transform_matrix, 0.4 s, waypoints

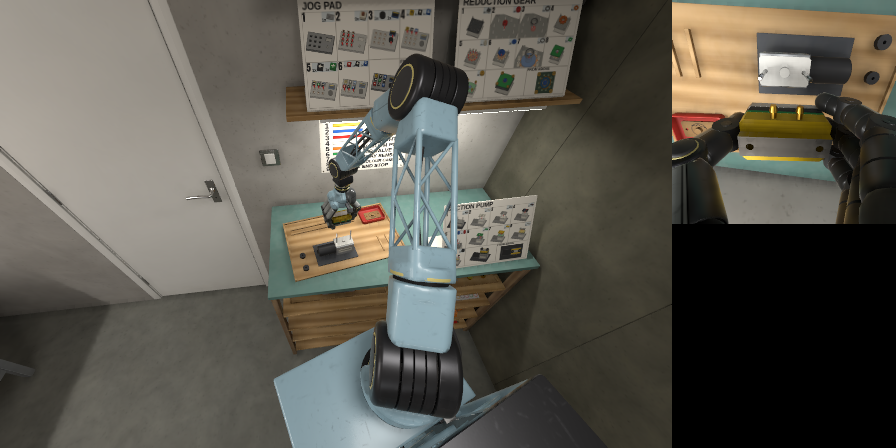R 704 -193 1061, 1 1 -100, 17 99 1, 79, tips 0 -52 176, 30 43 178, 0 51 178, -30 44 178. Camera 11 169 1916, 59 -29 -75, -44 -90 0
matrix: -0.985 0.170 0.010 0.704 0.170 0.985 0.012 -0.193 -0.008 0.014 -1.000 1.061; gripper: 0.079; thumb: 0.000 -0.052 0.176; index: 0.030 0.043 0.178; middle: 0.000 0.051 0.178; ring: -0.030 0.044 0.178

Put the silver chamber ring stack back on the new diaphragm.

matrix: -0.987 0.162 0.002 0.659 0.162 0.987 0.016 -0.185 0.000 0.016 -1.000 1.044; gripper: 0.064; thumb: 0.000 -0.040 0.175; index: 0.030 0.038 0.177; middle: 0.000 0.045 0.178; ring: -0.030 0.037 0.177
